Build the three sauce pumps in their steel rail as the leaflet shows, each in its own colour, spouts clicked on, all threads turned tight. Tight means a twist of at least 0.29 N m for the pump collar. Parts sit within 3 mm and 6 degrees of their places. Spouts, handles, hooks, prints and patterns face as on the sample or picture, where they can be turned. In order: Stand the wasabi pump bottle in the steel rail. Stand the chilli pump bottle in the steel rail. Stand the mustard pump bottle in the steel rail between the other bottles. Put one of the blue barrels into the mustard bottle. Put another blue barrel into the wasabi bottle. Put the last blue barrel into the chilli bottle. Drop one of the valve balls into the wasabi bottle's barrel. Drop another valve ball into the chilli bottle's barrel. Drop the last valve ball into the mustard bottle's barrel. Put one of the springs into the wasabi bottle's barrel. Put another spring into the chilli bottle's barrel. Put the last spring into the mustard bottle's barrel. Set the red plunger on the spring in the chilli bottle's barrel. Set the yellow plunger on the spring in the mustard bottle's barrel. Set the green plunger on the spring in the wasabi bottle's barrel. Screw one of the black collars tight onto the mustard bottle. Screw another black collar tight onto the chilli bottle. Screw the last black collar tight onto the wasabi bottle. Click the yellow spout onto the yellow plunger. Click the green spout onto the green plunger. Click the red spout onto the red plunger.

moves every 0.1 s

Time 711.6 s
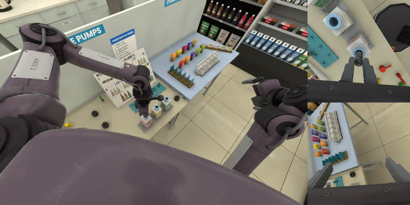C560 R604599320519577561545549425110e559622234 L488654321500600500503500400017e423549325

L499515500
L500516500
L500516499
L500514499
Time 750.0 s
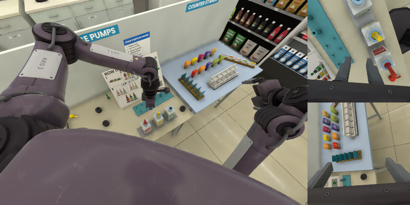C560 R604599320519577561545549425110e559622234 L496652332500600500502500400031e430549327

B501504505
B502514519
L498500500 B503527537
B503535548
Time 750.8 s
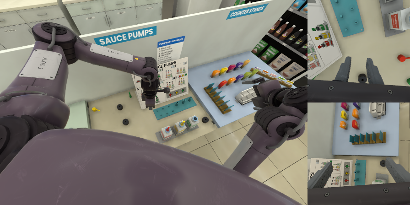C561 R606599319520577561546548425110e563622232 L498652331501600500502499400031e434549325

hold
hold
hold
hold
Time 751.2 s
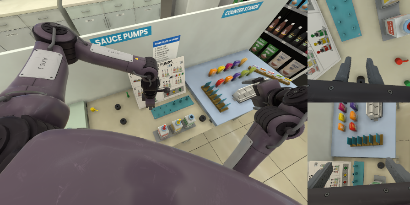C560 R603600320518577562545549425110e557622235 L495652332500600500502500400031e428550328

hold
hold
hold
hold
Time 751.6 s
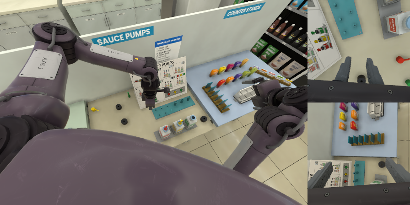C560 R604599319519577561545549425110e559622234 L496652332500600500502500400031e430549327

L491502501500498500500
L476506504500495499500
L463510508500492497500
L455512511501490496500
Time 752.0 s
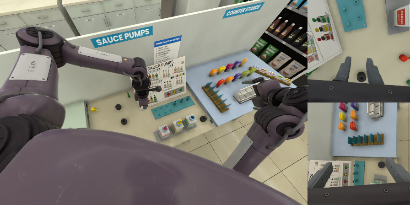C560 R604600319519577561545549425110e558622234 L484655335503600500512500401031e420551324

L453514514501489494500
L455514518501489492500e457502474
L459514523502489492500
L462514528503488492500
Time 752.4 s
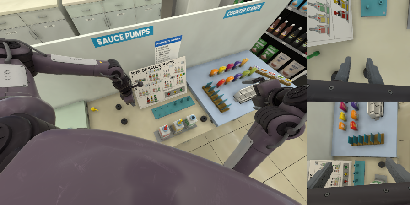C560 R604599320519577562545549425110e559622235 L465661344514599504528500404031e402552312

L466516534503488493500
L472515539503488493500
L480514544502489495500
L485514546502489497500e518507516
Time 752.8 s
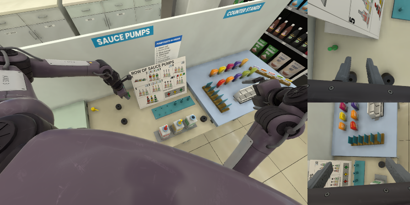C560 R604599320519577561545549425110e560622235 L454668359521597510543500410031e398555308

L491515546501489499500e524509518
L494516543501490500500e528514519
L496516530501492500500
L498513517501494500500
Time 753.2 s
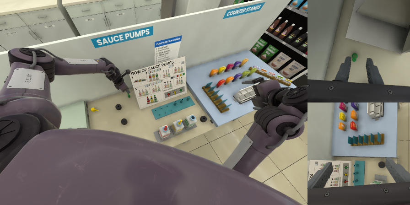C560 R604600319519577561545549425110e559622234 L449677378521597514557500418031e407561315

L499507506
hold
hold
hold
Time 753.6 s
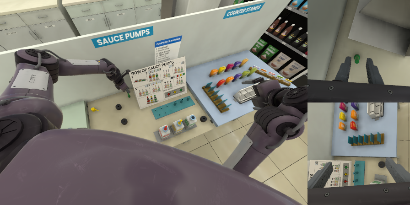C560 R604600319519577561545549425110e559622234 L449678380520597515558500419031e409562316

hold
hold
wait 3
L498505499
L497512499
